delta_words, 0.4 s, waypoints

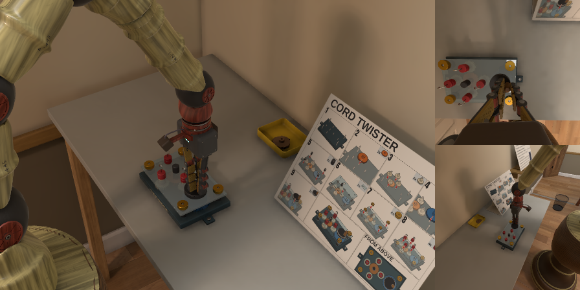R -52 946 998, 0 100 1, 59 0 -81, 13. Base. Camera 1034, -1 64 77, 100 1 0

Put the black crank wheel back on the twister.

R down 3 near 1 close 13 B500500500
